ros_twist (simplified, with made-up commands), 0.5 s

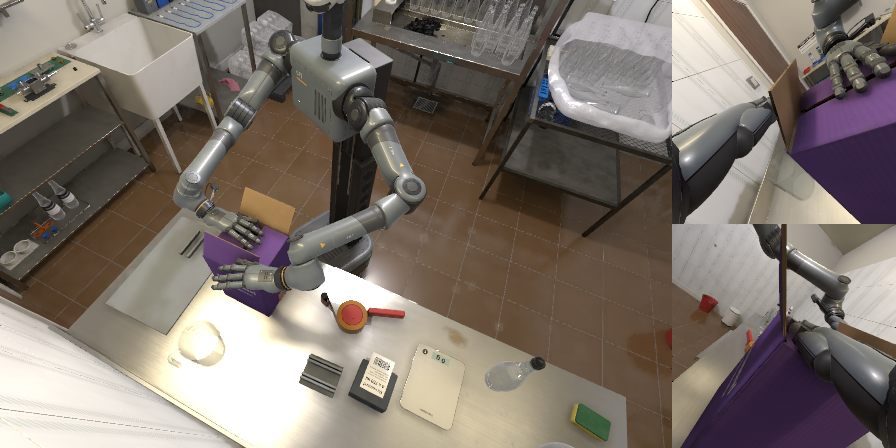R 554 195 244, -16 43 -89, -33 83 46, 28, tips 59 103 74, 33 142 96, 6 153 102, -22 143 99. L 621 385 298, 27 -25 -93, -69 63 -37, 26, tips 57 -104 74, 33 -143 96, 6 -150 106, -22 -145 97. Base. Camera 706 819 1195, -38 -42 -83, -79 62 4

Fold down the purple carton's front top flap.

right_twist: {linear: {x: 0.000, y: 0.000, z: 0.000}, angular: {x: 0.00, y: 0.00, z: 0.00}}
right_gripper: {position: 0.028}
right_thumb: {thumb_x: -0.001, thumb_y: 0.000, thumb_z: 0.001}
right_index: {index_x: 0.000, index_y: 0.003, index_z: 0.000}
right_middle: {middle_x: 0.000, middle_y: 0.000, middle_z: 0.000}
right_ring: {ring_x: 0.000, ring_y: 0.005, ring_z: -0.010}
left_twist: {linear: {x: -0.100, y: -0.016, z: -0.051}, angular: {x: 0.00, y: -0.01, z: -0.37}}
left_gripper: {position: 0.027}
left_thumb: {thumb_x: 0.005, thumb_y: 0.001, thumb_z: -0.002}
left_index: {index_x: 0.000, index_y: 0.000, index_z: 0.000}
left_middle: {middle_x: 0.000, middle_y: 0.000, middle_z: 0.000}
left_ring: {ring_x: 0.000, ring_y: 0.000, ring_z: 0.000}
cmd_vel: {linear: {x: 0.000, y: 0.000}, angular: {z: 0.000}}
